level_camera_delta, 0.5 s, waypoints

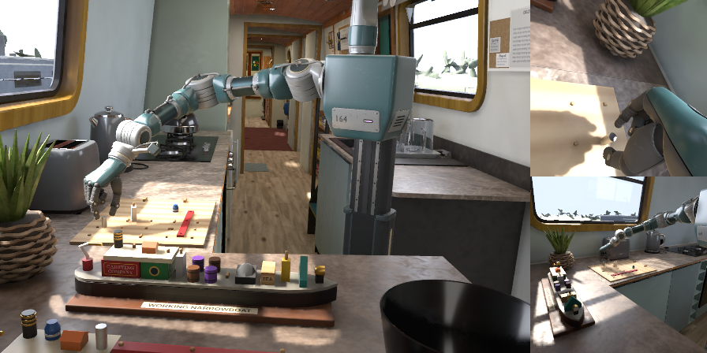R -399 371 1185, -3 100 -5, -57 -5 -82, 18, tips 15 24 124, 15 69 125, 6 43 74, -10 40 66, -22 39 60. Base. Camera 419, 1 21 98, 100 -4 0

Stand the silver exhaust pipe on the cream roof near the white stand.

R500513499500500500493t500505500i500495500m500500499r500500500l500500500 B500500500
